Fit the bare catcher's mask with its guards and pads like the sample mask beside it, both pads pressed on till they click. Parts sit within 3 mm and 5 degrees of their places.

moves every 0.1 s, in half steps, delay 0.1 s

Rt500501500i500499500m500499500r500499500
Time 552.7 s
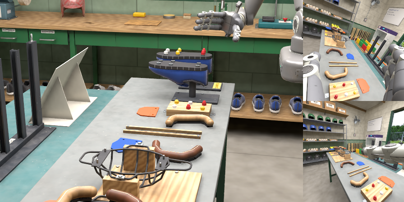C518 R568596780443507418420470553152t500408676i530590678m500590678r470590678e645509797

R498496499t500509500i500491500m500491500r500491500
R496490498500498500500t500512500i500488500m500488500r500488500
R489492499501496498500t500510499i500489499m500489499r500489499
R479498497501496498500t500508499i500490499m500490499r500490499
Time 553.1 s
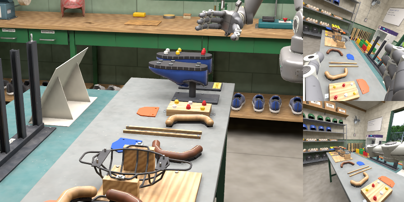C518 R567595780444507417420470552138t500418677i530579679m500579679r470579679e645508797

R464512494504494497500t500507500i500489500m500489500r500489500
R452526492506492497500t500507500i500488500m500488500r500488500
R441542491508492493500t500507500i500488500m500488500r500488500
R435556490512494491500t500508499i500488500m500488500r500488500
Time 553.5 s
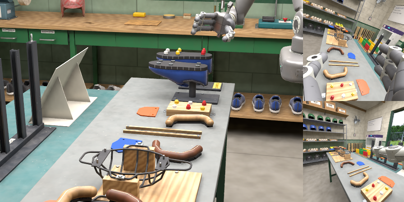C518 R559599779449511415416470546116t500426676i530566678m500566678r470566678e639510799

R431560490516494488500t500508499i500488500m500488500r500488500
R430562487518494487500t500509500i500488500m500488500r500488500
R430562487524496486500t500510500i500489500m500489500r500489500
R432562488526496485500t500511500i500495500m500495500r500495500
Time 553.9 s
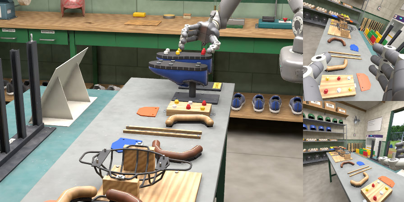C518 R543613776456526414411473538093t500435676i530551678m500551678r470551678e625517801

R432562488530498482500t500511500i500496500m500496500r500496500
R429562489536498481500t500511500i500498500m500498500r500498500
R430560487538498480500t500499500
R431560485541498479500t500508499i500494499m500494499r500494499
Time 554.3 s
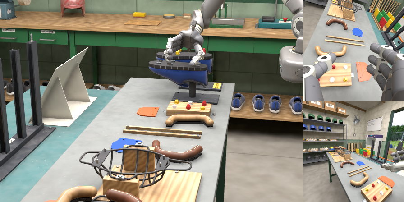C518 R528627773464550421407479528076t500447676i530546678m500546678r470546678e611519795

R431560485545498479500t500504500i500499500m500499500r500499500
R429560484550500479500t500505500i500501500m500501500r500501500
R429560484554500477500e432500415
R429560484558500477500e435510419
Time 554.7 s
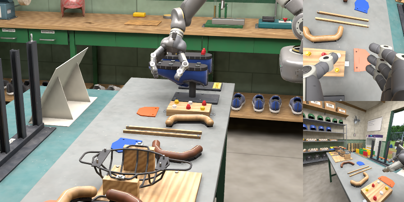C518 R512642770477578442403487520070t500451676i530545678m500545678r470545678e595519782

R433560484560500478500t500501500e435518419
R438560484559502480500e431528413
R447556485554502484500e433536409
R460548490545500488500
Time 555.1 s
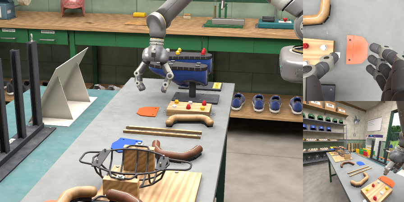C518 R498656768492598480401496517070t500452676i530545678m500545678r470545678e579525765

R477534497532500492500
R489522499519502494500
R497512501510502499500
hold
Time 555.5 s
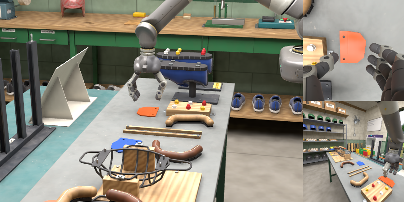C518 R494663767498600499401499517070t500452676i530545678m500545678r470545678e570532750

hold
hold
R500502500
R501512503
R501526503
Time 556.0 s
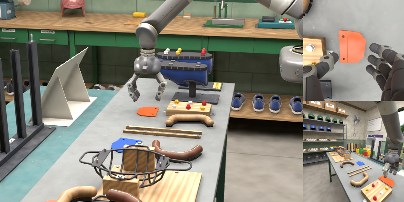C518 R494664767498600500401498517070t500452676i530545678m500545678r470545678e570532749

R498538504
R498544504
R501542503
R502532501
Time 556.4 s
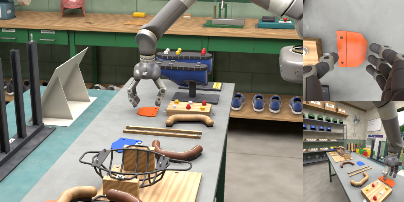C518 R494671768498600500401498517070t500452676i530545678m500545678r470545678e567537750

R500518500
R500508500
R500504500
R500502500501500498500
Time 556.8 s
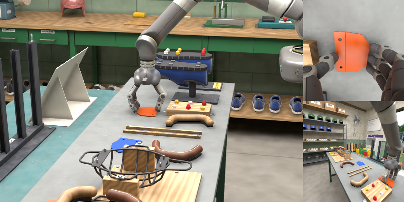C518 R494676768498600500401498517070t500452676i530545678m500545678r470545678e566540751

hold
hold
Rt500504500i500496500m500496500r500496500
R502502501t500505500i500495500m500495500r500495500
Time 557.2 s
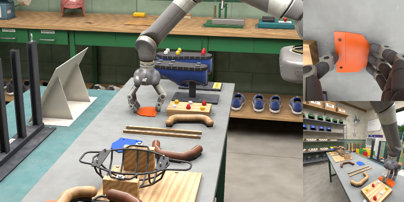C518 R494676768499600501401499517070t500452676i530545678m500545678r470545678e565540750

Rt500505500
R500502500t500505500i500495500m500495500r500495500
Rt500505500i500495500m500495500r500500501
Rt500505500i500495500m500501500
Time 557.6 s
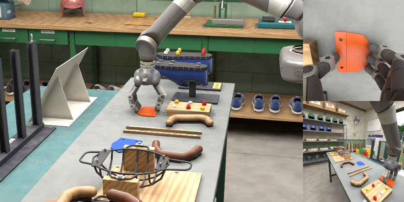C518 R494676768499600501401499517062t500455676i530541678m500541678r470541678e565540750

Rt500505500i500501500m500501500r500501500
Rt500505500i500501500
Rt500505500
Rt500505500
Rt500505500
Rt500501500
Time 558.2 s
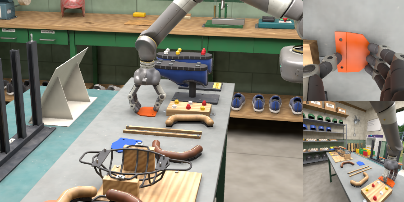C518 R494676768499600501401499517057t500461676i530541678m500541678r470542678e565540750

Rt500505499i500497500m500497500r500497500
Rt500511497i500494499m500494499r500494499
Rt500515496i500492499m500492499r500492499
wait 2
R500494500
R500480500
R500450500
R500424500
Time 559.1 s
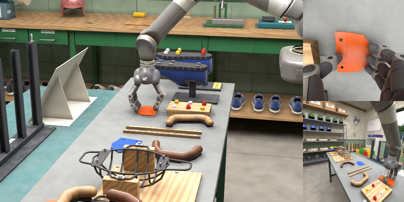C518 R494675768499600501401499517057t500461676i530541678m500541678r470542678e566539750

R500402500
R500392500
R500390500
R500398500
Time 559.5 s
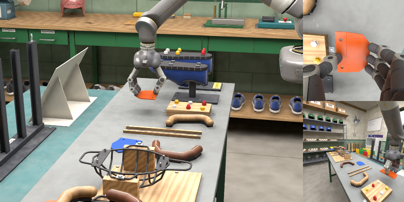C518 R494654768498600501401498517057t500461676i530541678m500541678r470542678e573527748

R500424500
R500454500
R498480499
hold
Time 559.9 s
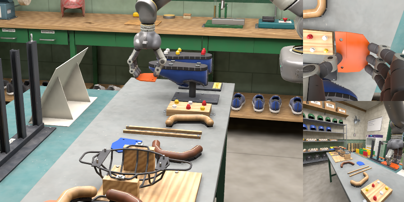C518 R494637768498600501401498517057t500461676i530541678m500541678r470542678e579519747

hold
hold
hold
B500500506
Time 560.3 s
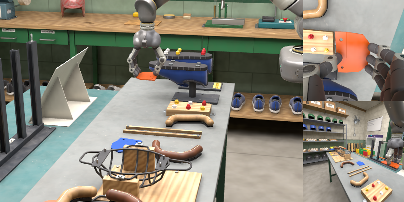C518 R494636768499600501401499517057t500461676i530541678m500541678r470542678e579519747

B500500515
B500500527
B500500537
R499498497 B500500546
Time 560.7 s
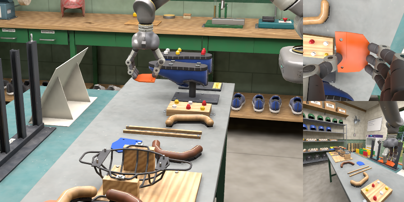C518 R492636757499600500401499511057t500461676i530541678m500541678r470542678e578519743

B500500554
R501500498 B500500562
R501500498 B500500568
R501500498502498501500 B500500572
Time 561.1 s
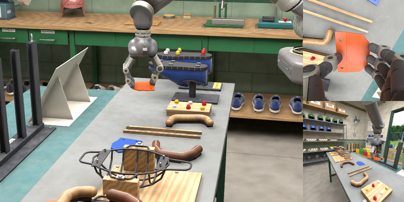C518 R490636726499600500400499493057t500461676i530541678m500541678r470542678e577519728

R501500498 B500500575
R501498498500500500500 B500500577
R500498500 B500500577
B500500575
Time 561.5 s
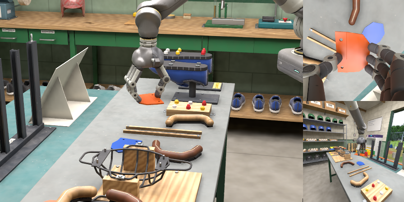C518 R496636684498600500405499469057t500461676i530541678m500541678r470542678e580519708

B500500572
B500500567
B500500561
B500500553
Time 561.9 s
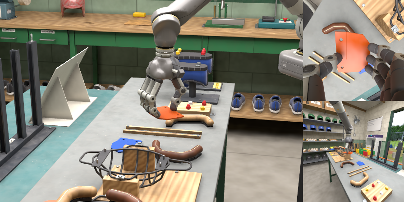C518 R510636649498600500414499449057t500461676i530541678m500541678r470542678e588519689

R499500502 B500500544
R498500504 B500500536
B500500526
B500500515
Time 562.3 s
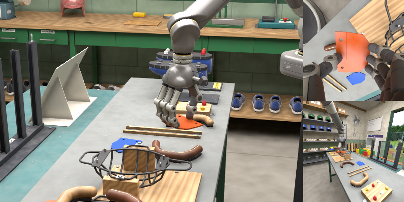C518 R522636629498600500421499439057t500461676i530541678m500541678r470542678e595519678

R498500504 B502500506
B510500505
B522500512
R497502496 B536501520
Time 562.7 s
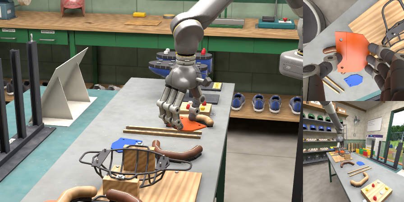C518 R523636625498600499423498437057t500461676i530541678m500541678r470542678e595519675

R498502495 B547501527
R500502496 B554501530
B558502533
B558502534
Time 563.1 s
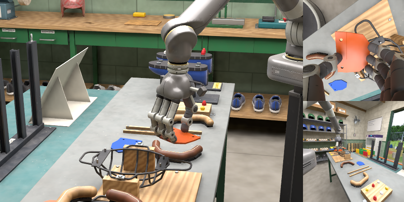C518 R515636599498600499428498430057t500461676i530541678m500541678r470542678e584519658

B555502530
B548501526
B538501520
B525500514
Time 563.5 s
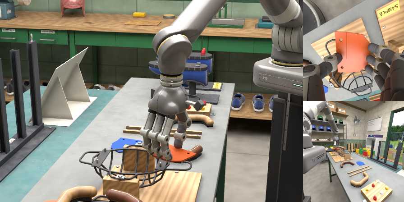C518 R510637570499600500435499424057t500461676i530541678m500541678r470542678e573519635

R501496503 B511500506
hold
hold
hold
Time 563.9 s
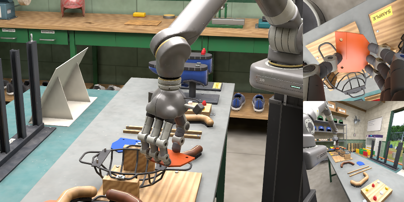C518 R509636566498600500436499423057t500461676i530541678m500541678r470542678e570519628

hold
hold
R501498503
hold
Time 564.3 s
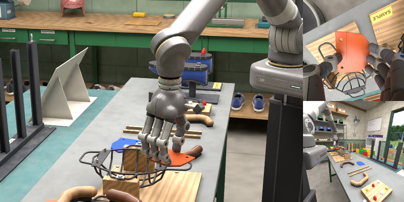C518 R509636565498600499436499423057t500461676i530541678m500541678r470542678e570519628

R500500500
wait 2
R493500505500504500500
R484500512500508500500
R467502523500518500500
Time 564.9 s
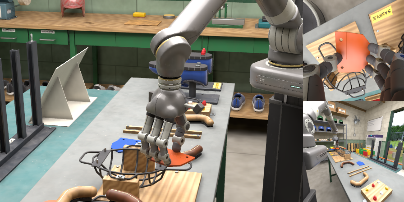C518 R508636566498600500436499424057t500461676i530541678m500541678r470542678e569519629

R448504533500528500500
R428506545500538500500
R413506555500546500500
R405506562498552499500
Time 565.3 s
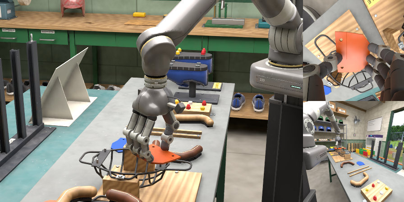C518 R497637573498600500421499439057t500461676i530541678m500541678r470542678e565522630

R401508565498554499500
R401508565499554502500
R402508563499552502500
R409512558499550502500
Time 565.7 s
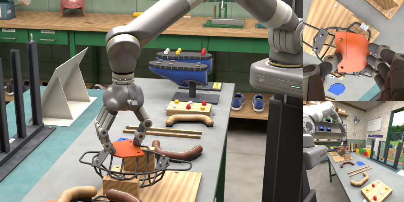C518 R475639587499600500403499476057t500461676i530541678m500541678r470542678e555530632

R417518553500548500500
R434520542500540500500
R452520531501530503500
R472516519501518503500
